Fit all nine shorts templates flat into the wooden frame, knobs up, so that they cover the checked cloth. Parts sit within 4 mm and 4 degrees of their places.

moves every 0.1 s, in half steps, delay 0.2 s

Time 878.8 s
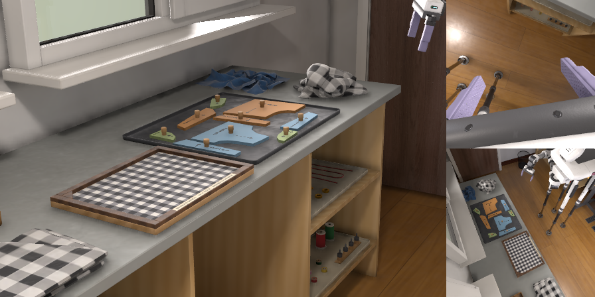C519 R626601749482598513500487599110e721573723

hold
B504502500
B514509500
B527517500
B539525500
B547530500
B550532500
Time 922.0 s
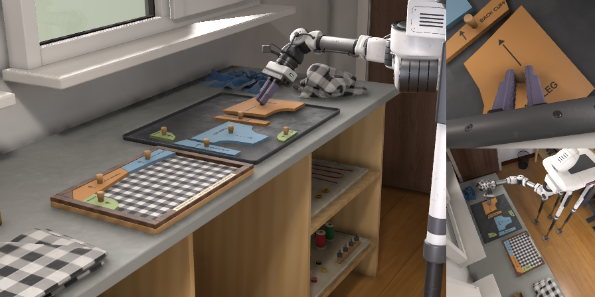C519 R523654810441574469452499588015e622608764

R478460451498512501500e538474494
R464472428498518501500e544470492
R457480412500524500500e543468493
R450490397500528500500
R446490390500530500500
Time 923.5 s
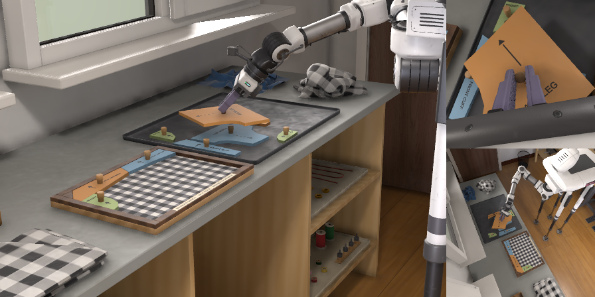C519 R491643741434575509513500599015e610577762

R450498385498532501500e356508476
R449500384498530501500e347500458
R449500384500530500500
R449498384500530500500
R451498383498530501500
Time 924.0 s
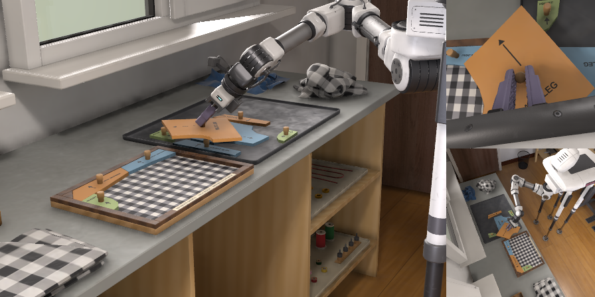C519 R478643710439574527540500591015e572579755

R451500383498530501500
R451500383500530500500e377500383
R453500381500530500500e390492370
R453498381500530500500
R453502381500530500500
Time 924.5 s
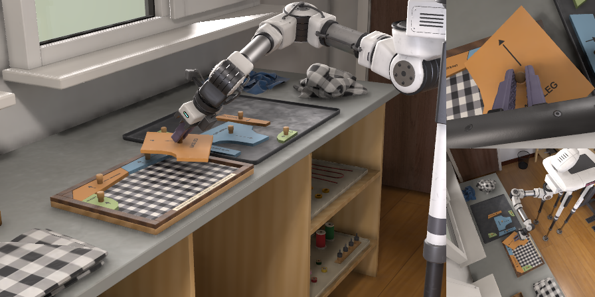C519 R464643680449574543564500576015e538581727

R455506385500528500500
R458508390498526501500
R463506406498522501500
R470508422500518500500
R477508442501514502500
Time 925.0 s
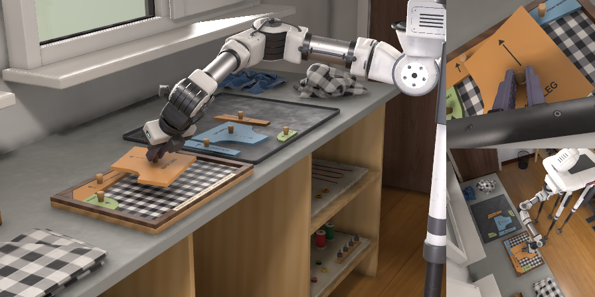C519 R453644651462575555582500557015e522587692

R484506461501510502500
R489502478
R498500492498502501500
hold
R500498500
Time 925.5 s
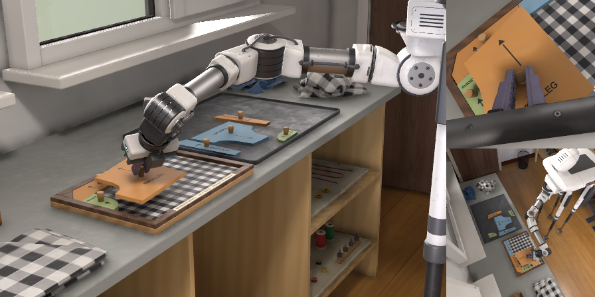C519 R448646639467574559587500548015e520591678

hold
R498504501
R498516504
R498526504
R499528503
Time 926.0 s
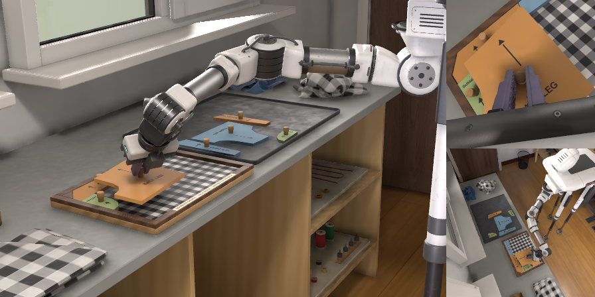C519 R448647639467574558588501548015e520591678

R500524500
R500518500
R499514498
R497512499
R496510498
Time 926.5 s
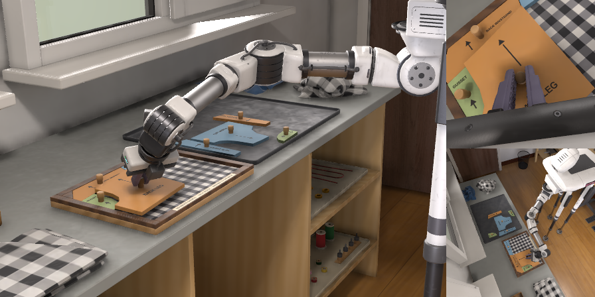C519 R447653640467574558588501548015e519595678

R497508499
hold
R497502499
hold
hold
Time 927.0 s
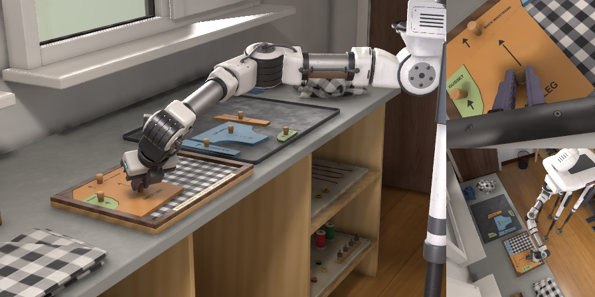C519 R447655640468574558588500548015e519596677

R497502499500500500513
hold
hold
hold
hold
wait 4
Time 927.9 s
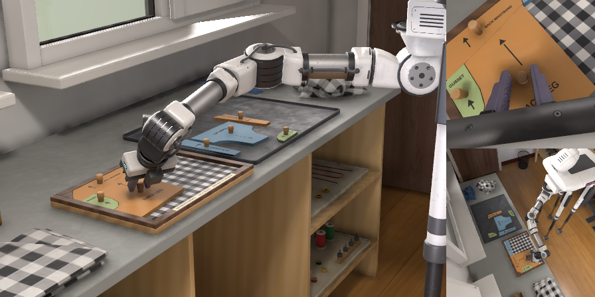C519 R447655640468574558588500548028e519596677

R500486500
R501472502
R501460506500498500500
R501456513500496500500
R503458533500492500500
R505464555500488500500
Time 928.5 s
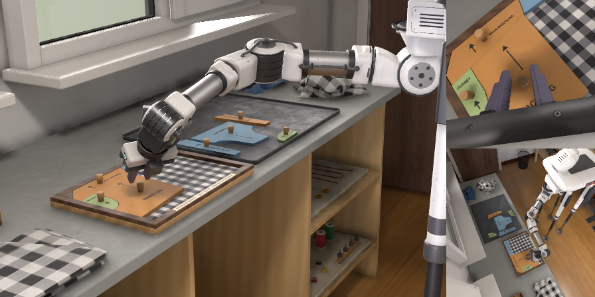C519 R447648641467574558587500549028e520592679

R507474582500482500500
R508484600500476500500
R511492617500472500500
R513498623500470500500
R513500627500470500500
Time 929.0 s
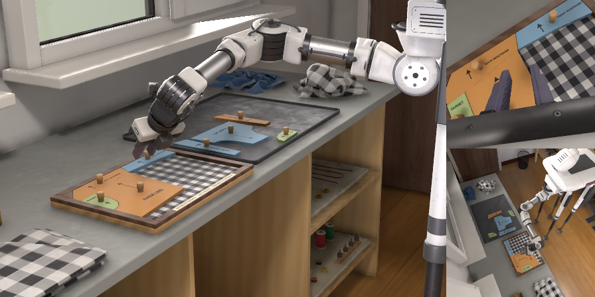C519 R449642663457574551577501564028e526584706

R513500627500470500500
R513500627500472500500
R513500627500472500500
R515500626500470500500
R515500626502470499500
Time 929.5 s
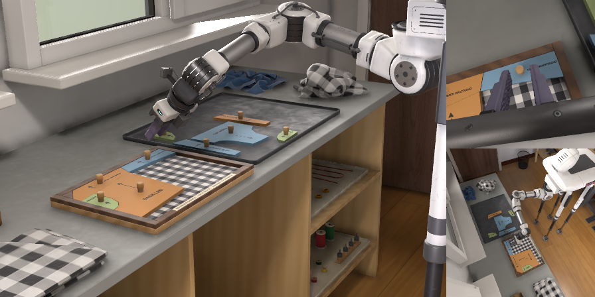C519 R452642696445574538557501582028e547580737

R515504626502470499500
R515510626500470500500e597506561
R515516619500472500500e590508549
R515520607500474500500e573512536
R512522591500478500500
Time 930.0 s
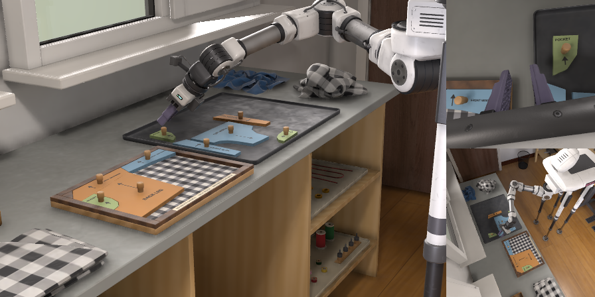C519 R456644728437574522533500595028e573581755

R510518575500482500500
R507516551500488500500
R505510532500492500500
R502504515
hold
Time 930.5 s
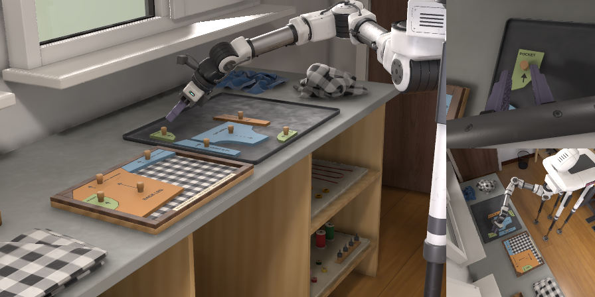C519 R458648745434574512518500598028e583585760

hold
hold
R486522499
R470542501
R467548503
R473536502
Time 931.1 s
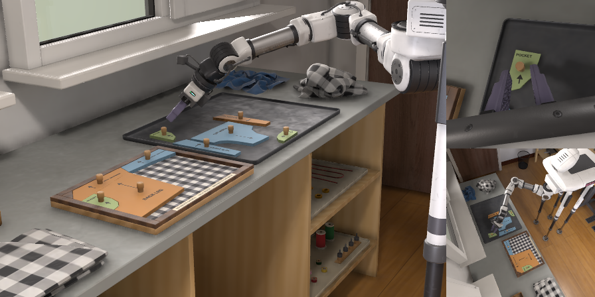C519 R457651746434574512518500598028e580588760

R482522501
R489512502
hold
hold
R500500500500500500472
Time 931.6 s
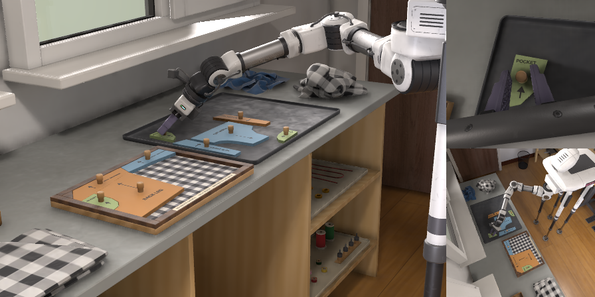C519 R451658747434574512518500598028e576592759

hold
hold
hold
hold
hold
hold
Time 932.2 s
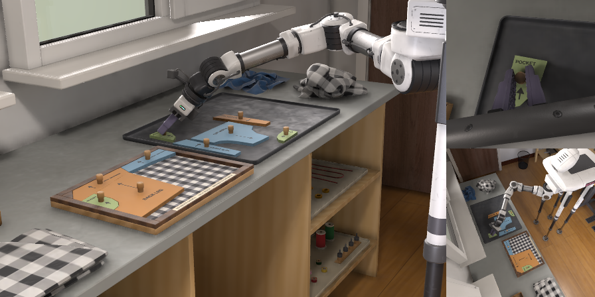C519 R451658747434574512518500598014e576592759

hold
R500486500
R500470500
R500454496
R499448487
R497452467e492462491
R495460445e486464488
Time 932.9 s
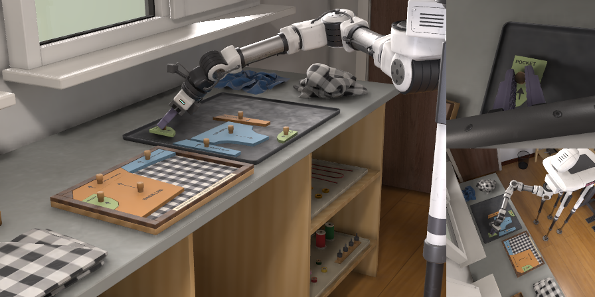C519 R451651746434574512518500598014e576588758

R492472421e475476485
R492480405500502500500
R492490388
R491498380
R489500376500502500500
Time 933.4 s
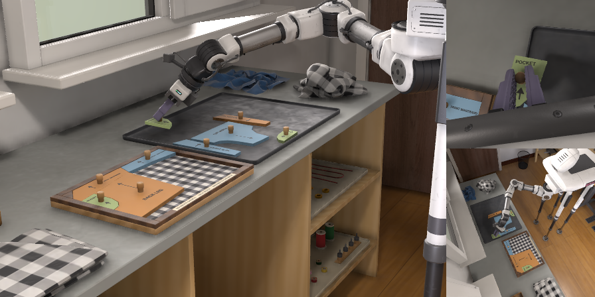C519 R450643728434574513519500598014e569582754

R489500376
R489502376e435494453
R490506378
R492506384500502500500
R493508395
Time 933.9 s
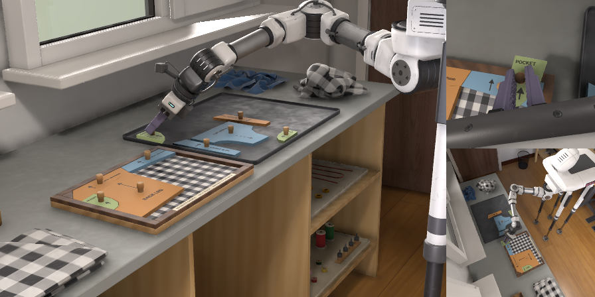C519 R448643695434574513520500598014e553581743

R493508411
R495508429
R497506448
R498504466
R498502485
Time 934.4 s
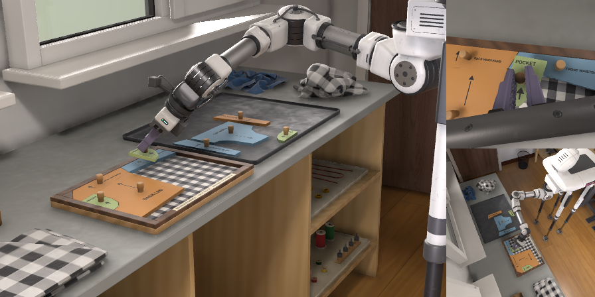C519 R446645672435574514521500598014e541583731

hold
hold
hold
R502512499
R505526497
R505532497e496510498
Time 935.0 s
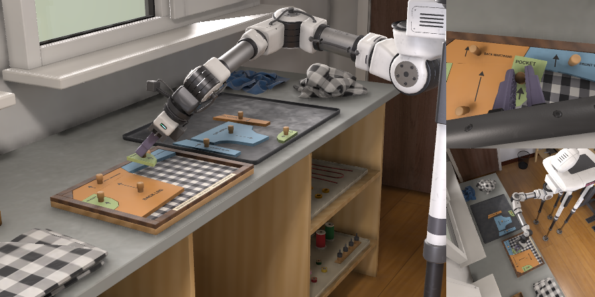C519 R446646669434574514521500598014e540584730

R503528498
R502520499
R500518500
R497514499
R496512500
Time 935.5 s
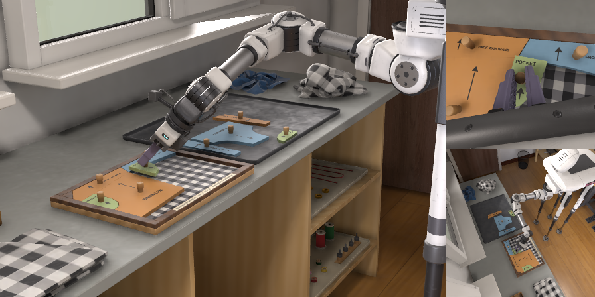C519 R447653668435574514521500598014e539587730

R497508499
R498508501
hold
hold
hold
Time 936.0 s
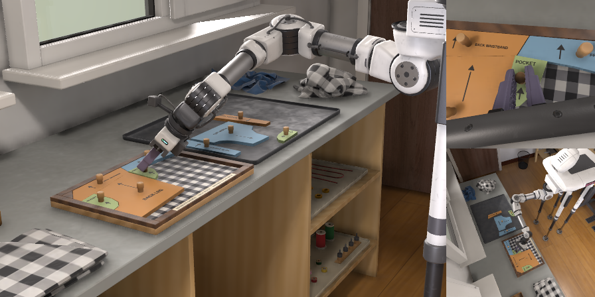C519 R446655668435574514521500598014e538588729

R500500500500500500514
hold
hold
hold
hold
hold
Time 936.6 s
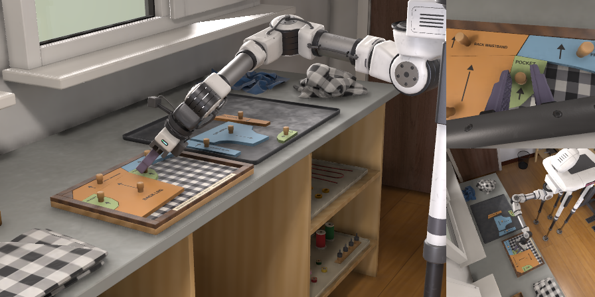C519 R446655668435574514521500598028e538588729

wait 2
R500488500
R500474500
R504458502500502500500
R511454510500504500500
R528456523499512498500
R547464535499520498500
R567474551499528498500e531468526
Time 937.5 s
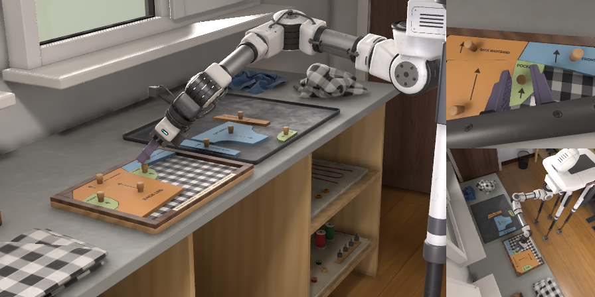C519 R448647670435574515523500597028e541583731

R583484562499534498500e540466532
R597492573499540498500
R604498578501544497500
R608502580501546497500
R610502579498546497500
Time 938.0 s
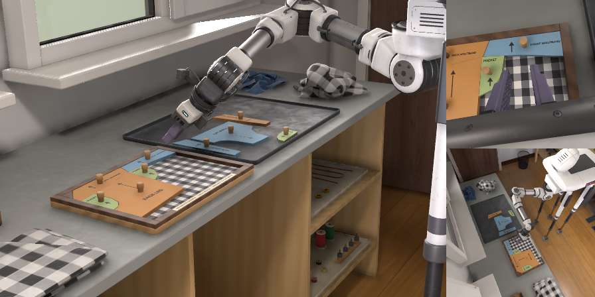C519 R468642685443576532550501587028e552576740

R611502581498546497500
R611502581499546498500e564484537
R610500579499546498500
R612502578499546498500
R612506578498546497500
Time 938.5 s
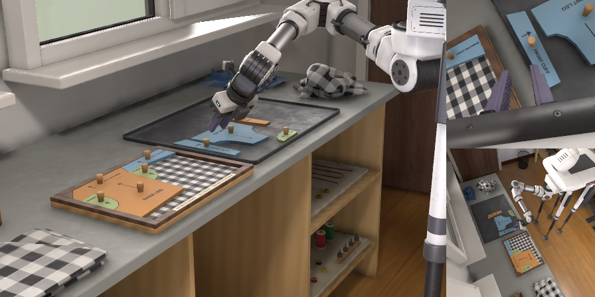C519 R497642706461577551580501560028e568573751

R610512576498544497500
R606516572499542498500
R598520567499540498500
R582520556499534498500
R566520545499528498500
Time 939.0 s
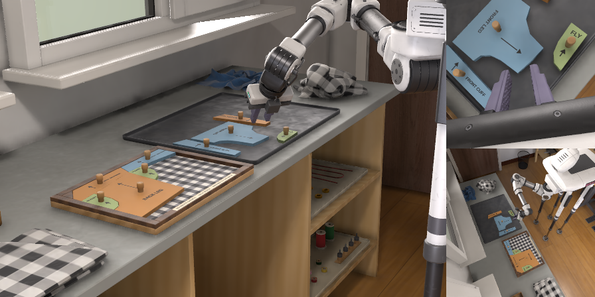C519 R525644725484578560597500525028e590573759

R546516531499520498500
R530510519500512500500
R514504508500506500500
hold
hold
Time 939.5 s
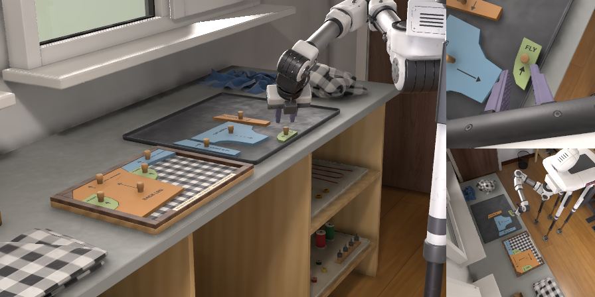C519 R538648734496579562600500506028e599574761

R501522521
R502542538
R502546543
R501536532
R501524521
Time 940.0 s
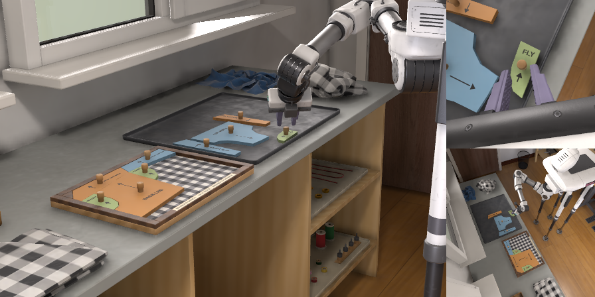C519 R538654739497579561600500505028e602577762

R499514510
R500506504
hold
hold
R500500500500500500472
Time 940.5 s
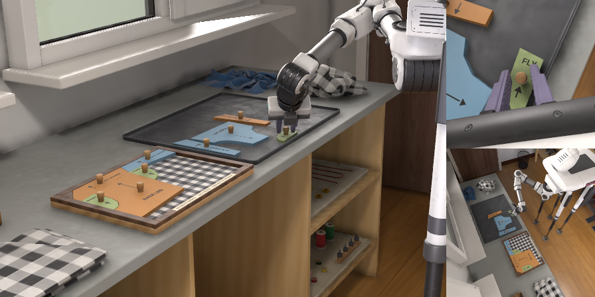C519 R538658743497579561600500506028e604579763

hold
hold
hold
hold
hold
hold
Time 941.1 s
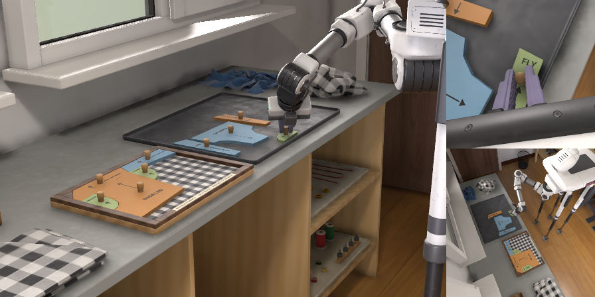C519 R539658743497579561600500506014e604579763

hold
R499484498
R499468498
R496454498500498500500
R490450494500494500500
R475452485500484500500
R456460473500474500500
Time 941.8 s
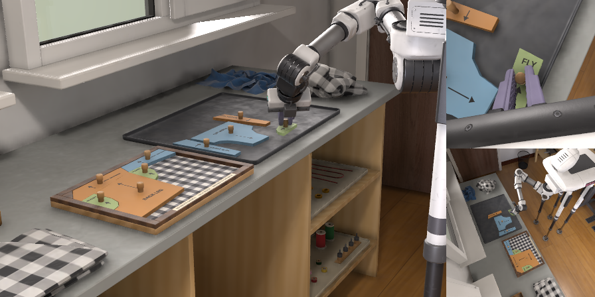C519 R537650743495579561600500507014e606574762

R436470459500462500500
R422482451500454500500
R411492444500448500500
R402496437498444501500e449500493
R402500433498440501500
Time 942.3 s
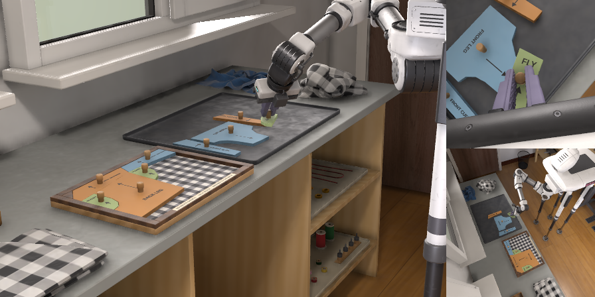C519 R521643732475579556591499541014e597571760

R402500433500440500500
R403500434500440500500
R404500432498440501500
R405502431498440501500
R406506432498440501500e456516489
